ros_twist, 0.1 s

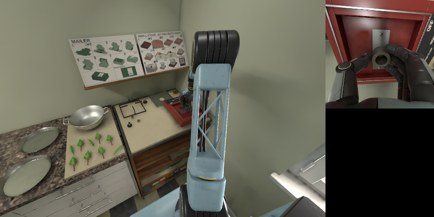R 636 -371 104, 10 -1 -100, 100 -2 10, 43, tips 0 -31 176, 30 23 177, 0 35 179, -30 22 177. Camera 17 165 724, 70 -35 -63, -45 -89 0

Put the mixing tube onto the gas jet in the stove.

twist: {linear: {x: -0.003, y: 0.002, z: -0.014}, angular: {x: 0.00, y: 0.00, z: 0.00}}
gripper: {position: 0.028}
thumb: {thumb_x: 0.000, thumb_y: 0.000, thumb_z: 0.000}
index: {index_x: 0.000, index_y: 0.000, index_z: 0.000}
middle: {middle_x: 0.000, middle_y: 0.000, middle_z: 0.000}
ring: {ring_x: 0.000, ring_y: 0.000, ring_z: 0.000}
